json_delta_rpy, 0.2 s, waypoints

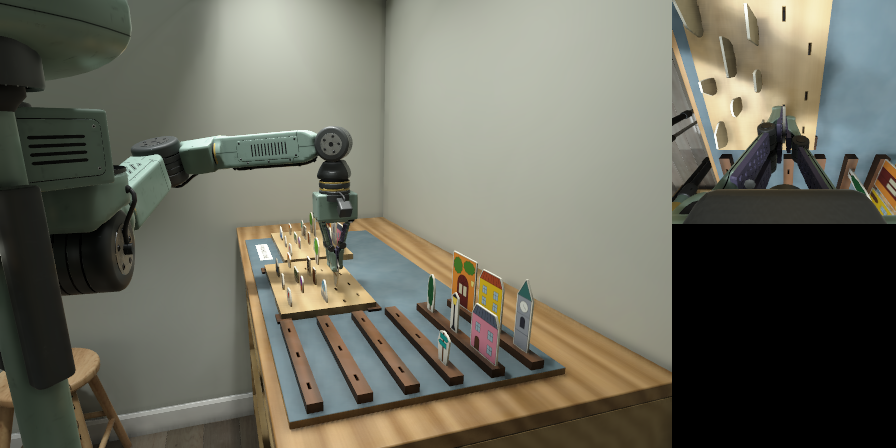R 671 -124 91, 0 0 -100, 71 -71 0, 2. Base. Camera -54 -545 369, 84 49 -23, 50 -87 -1

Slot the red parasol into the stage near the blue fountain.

{"arm": {"position": {"x": 0.1, "y": 0.0, "z": -2.3}, "grip": 0.00}}
